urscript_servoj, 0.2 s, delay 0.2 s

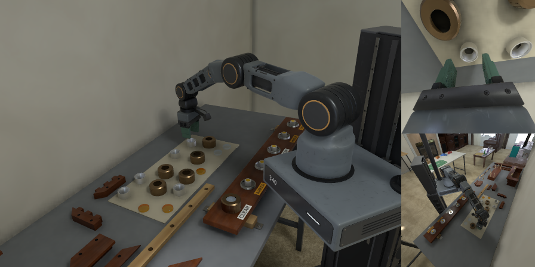R joints 73 76 44 0 60 -21, 239 -596 867, 0 0 -100, 79 62 0, 54. Torso joints 587. Base. Camera 602 584 1474, -29 -85 -45, -93 36 -6
servoj([1.2782, 1.3272, 0.7643, -0.0048, 1.0497, -0.3725])
rq_move(108)
set_torso([0.587])
set_base([0.000, 0.000, 0.0000])

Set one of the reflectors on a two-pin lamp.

servoj([1.2769, 1.3565, 0.7446, -0.0049, 1.0402, -0.3711])
set_base([0.000, 0.000, 0.0003])
